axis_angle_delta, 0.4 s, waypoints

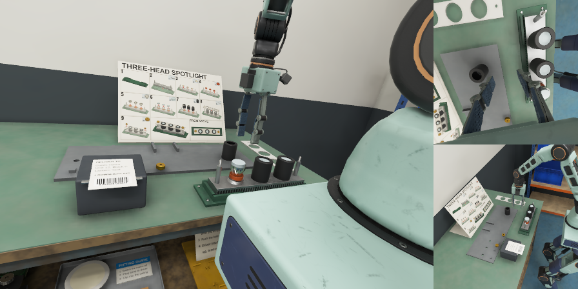R 464 -111 130, 0 -1 -100, -100 -9 0, 57. Base. Camera -36 254 291, 83 -45 -33, -42 -90 15

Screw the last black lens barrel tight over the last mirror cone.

position: 3.8 -0.1 0.0; rotation: 0.00 0.01 1.00 32.5; gripper: 6.0
base: 0.0 0.0 0.0
